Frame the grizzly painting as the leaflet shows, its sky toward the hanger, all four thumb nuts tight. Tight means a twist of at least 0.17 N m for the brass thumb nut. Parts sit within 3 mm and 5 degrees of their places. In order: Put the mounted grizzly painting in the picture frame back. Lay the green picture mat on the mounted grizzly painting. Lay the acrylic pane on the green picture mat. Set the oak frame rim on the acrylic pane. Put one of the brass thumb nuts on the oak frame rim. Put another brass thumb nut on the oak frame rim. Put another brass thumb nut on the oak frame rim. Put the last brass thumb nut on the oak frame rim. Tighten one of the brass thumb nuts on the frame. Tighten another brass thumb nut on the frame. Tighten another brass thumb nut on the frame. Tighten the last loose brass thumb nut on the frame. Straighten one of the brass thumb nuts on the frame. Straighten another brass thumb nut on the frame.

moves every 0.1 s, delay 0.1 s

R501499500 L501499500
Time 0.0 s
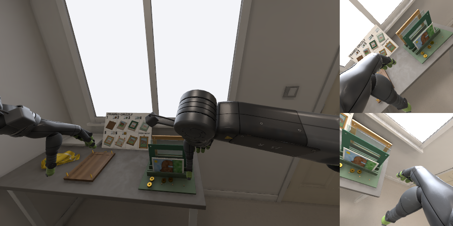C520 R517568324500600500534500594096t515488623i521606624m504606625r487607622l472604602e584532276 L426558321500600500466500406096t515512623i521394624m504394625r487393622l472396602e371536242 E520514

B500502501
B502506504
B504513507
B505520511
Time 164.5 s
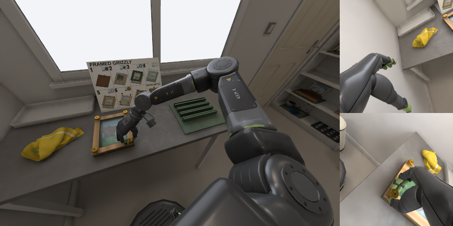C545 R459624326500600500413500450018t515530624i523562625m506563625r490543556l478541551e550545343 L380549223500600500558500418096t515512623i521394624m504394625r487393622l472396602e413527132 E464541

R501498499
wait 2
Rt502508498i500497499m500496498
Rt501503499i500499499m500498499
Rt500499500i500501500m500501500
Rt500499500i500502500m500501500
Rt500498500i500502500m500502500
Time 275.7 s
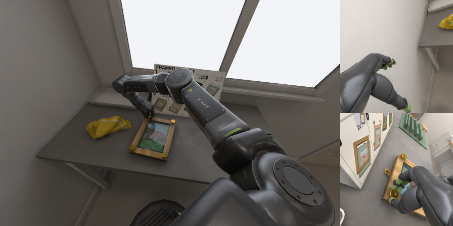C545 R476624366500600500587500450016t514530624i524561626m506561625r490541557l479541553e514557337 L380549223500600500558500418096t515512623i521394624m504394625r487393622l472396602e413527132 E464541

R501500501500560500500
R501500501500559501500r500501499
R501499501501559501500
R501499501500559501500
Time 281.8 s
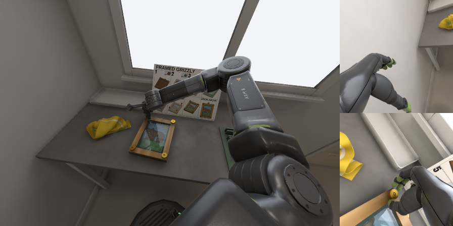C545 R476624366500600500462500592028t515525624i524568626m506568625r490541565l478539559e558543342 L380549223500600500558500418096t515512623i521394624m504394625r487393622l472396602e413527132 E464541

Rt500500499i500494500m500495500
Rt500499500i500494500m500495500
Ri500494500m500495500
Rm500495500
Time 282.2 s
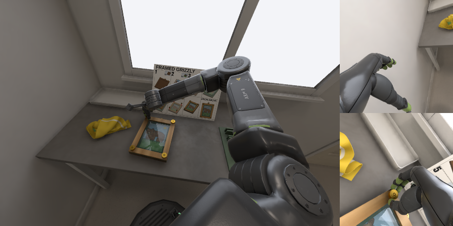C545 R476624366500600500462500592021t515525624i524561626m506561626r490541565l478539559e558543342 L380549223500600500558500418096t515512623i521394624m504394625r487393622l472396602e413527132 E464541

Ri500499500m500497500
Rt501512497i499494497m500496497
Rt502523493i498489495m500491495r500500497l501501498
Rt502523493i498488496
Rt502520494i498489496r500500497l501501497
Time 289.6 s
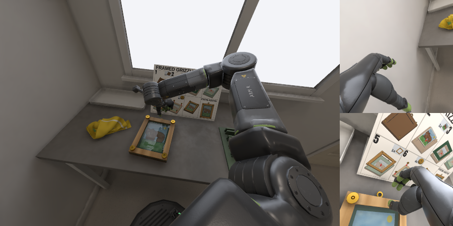C545 R499614365500600500543500590031t515524625i524570625m506570625r490540566l478539560e565539340 L380549223500600500558500418096t515512623i521394624m504394625r487393622l472396602e413527132 E464540

R520501496500480500500
R520503494500479500500e543514486
R520503492500480500500e542516485
R519505489500481500500e540515483
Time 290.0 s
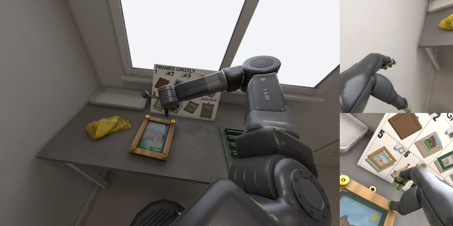C545 R508614363500600500516500599031t515524625i524570625m506570625r490540566l478539560e581543335 L380548223500600500558500418096t515512623i521394624m504394625r487393622l472396602e413527132 E464540

R516505488500485500500
R512506487499490500500
R507504490499494500500
hold
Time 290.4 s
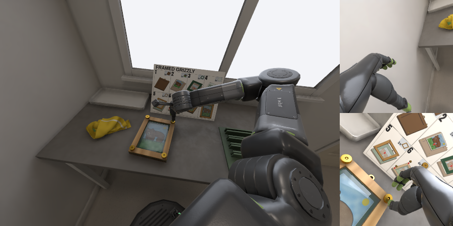C545 R513617358500600500497500600031t515524625i524570625m506570625r490540566l478539560e591547330 L380549223500600500558500419096t515512623i521394624m504394625r487393622l472396602e412527132 E464540

hold
hold
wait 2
R499500501
hold
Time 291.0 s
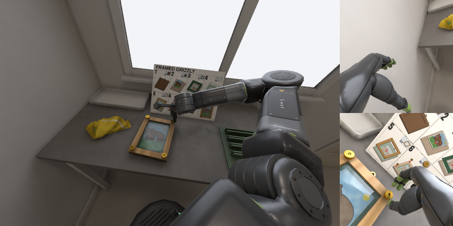C545 R513617357500600500496500600031t515524625i524570625m506570625r490540566l478539560e591547329 L380549223500600500558500418096t515512623i521394624m504394625r487393622l472396602e412527132 E464541

hold
hold
R500508502
R500514503
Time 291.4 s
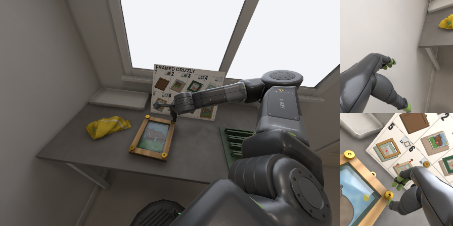C545 R513618357500600500496500600031t515524625i524570625m506570625r490540566l478539560e591547330 L380549223500600500558500418096t515512623i521394624m504394625r487393622l472396602e412527132 E464540

R499517502e496508503
R499513501e498508502
R500508501e499506501
Re500502500
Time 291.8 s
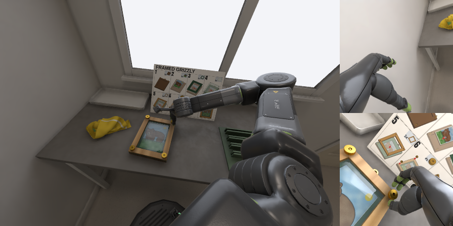C545 R513623358500600500496500600031t515524625i524570625m506570625r490540566l478539560e590549330 L380549223500600500558500418096t515512623i521394624m504394625r487393622l472396602e413527132 E464540

hold
hold
R500500500
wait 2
Rt500506500i500495500m500495500
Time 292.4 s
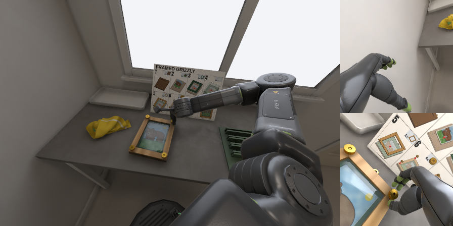C545 R513623358500600500496500600031t515524625i524570625m506570625r490540566l478539560e590550330 L380548223500600500558500418096t515512623i521394624m504394625r487393622l472396602e413527132 E464541

hold
Rt500506500i500495500m500495500
Rt500500499i500495500m500495500
Ri500495500m500495500
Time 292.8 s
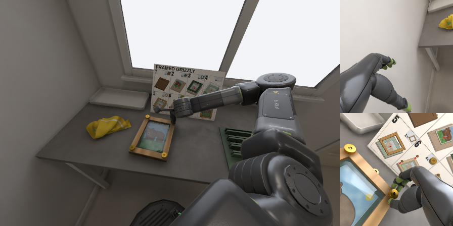C545 R513623358500600500496500600022t515527625i524564625m506563625r490540566l478539560e590550331 L380548223500600500558500418096t515512623i521394624m504394625r487393622l472396602e413527132 E464541

Ri500495500m500495500
Ri500495500m500500499
Rt501505499i499499499m500499499
Rt501511498i499497498m500497498r500501498l501500498
Rt502514497i499496498m500494498r500500497
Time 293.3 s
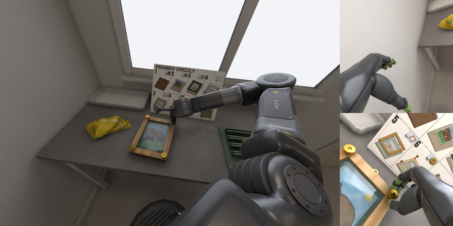C545 R513623358500600500496500600020t515526624i524561625m506561625r490540566l478539560e590549330 L380548223500600500558500418096t515512623i521394624m504394625r487393622l472396602e413527132 E464541

R500499501500512500500t501510498m500496499r500500497l501500497
R500499501500533500500m500495499r500500497
R499500501500550500500r500500497l501500497
R499500501500556500500t501511497i499495499m499495498r500500497
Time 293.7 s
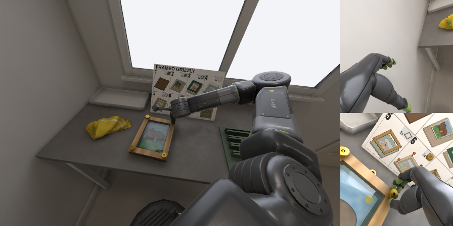C545 R513623358499600500524500597018t514528624i524561625m507560625r490540562l479539557e580549336 L380548223500600500558500418096t515512623i521394624m504394625r487393622l472396602e412527132 E464541

R499499501500557500500t502513496i499495498m499494497r500500497l500500498
R500499501499557499500t503514496i499495498r500501497l500500498e460502512
R500500501499558499500t504514496l500500498e463496509
R500499501499557500500r500501498l500501498e467488506
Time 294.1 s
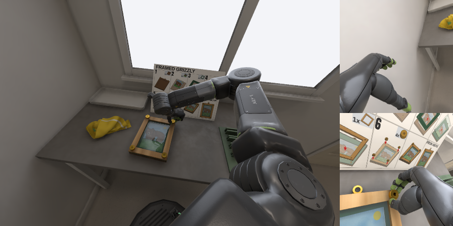C545 R513624358499600500586501551017t513528624i524560625m506560625r490540559l479539554e563550342 L380549223500600500558500419096t515512623i521394624m504394625r487393622l472396602e413527132 E464541

R500499501500557500500
R500499502500557500500e486501502
R500499502499557500500t504513497r499501499l500501499
R500499502499557500500
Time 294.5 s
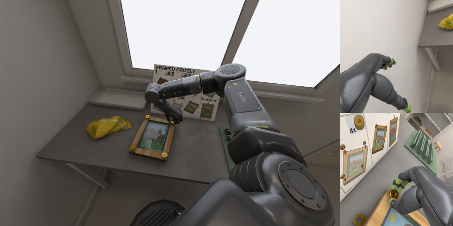C545 R513624358500600500597500474017t513528624i524560625m506561625r490541557l479540552e556550343 L380549223500600500558500418096t515512623i521394624m504394625r487393622l472396602e413527132 E464541

R501499501500557501500
R501499501500557501500m500493497r500502499l500501499
R502499501500557501500
R502499502500558501500e528502495
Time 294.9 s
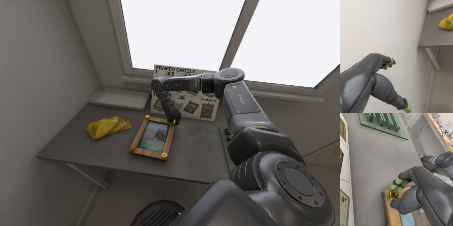C545 R513624358500600500550500413017t514529624i524560625m506561625r490543556l478542551e561554342 L380549223500600500558500418096t515512623i521394624m504394625r487393622l472396602e413527132 E464541

R502499501500557501500
R502499502500557501500
R502499502499558501500
R502499501500558501500
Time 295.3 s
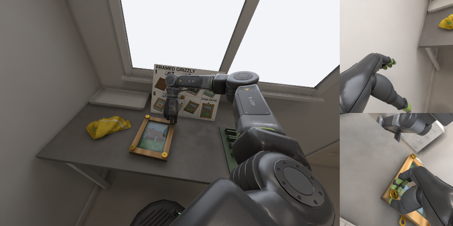C545 R513624358500600500473500404017t514529624i524560625m506561625r490543556l478542551e576554338 L380549223500600500558500418096t515512623i521394624m504394625r487393622l472396602e413527132 E464541

R502499501500557501500
R502499501500557501500
R502499501500546501500
R501498501500524501500
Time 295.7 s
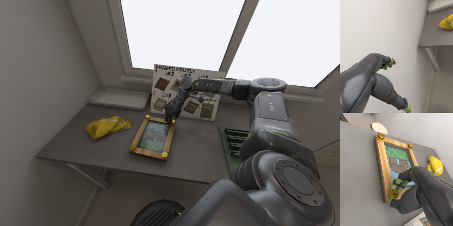C545 R513624358500600500413500450017t514530624i524561625m506561625r490543556l478542551e593555329 L380549223500600500558500418096t515512623i521394624m504394625r487393622l472396602e412527132 E464540

R500498501500508501500
R500499501
hold
Rt502509498i498495499m500494498
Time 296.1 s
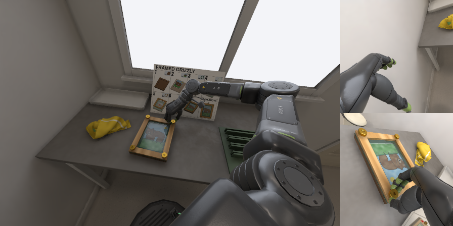C545 R513624358499600499408499462017t515529624i524561625m506561625r490543556l478542551e594555327 L380549223500600500558500418096t515512623i521394624m504394625r487393622l472396602e412527132 E464541

Rt501503499i499498499m500498499
Rt500499500i500501500m500501500
Rt500499500m500501500
Rt500498500i500502500m500502500
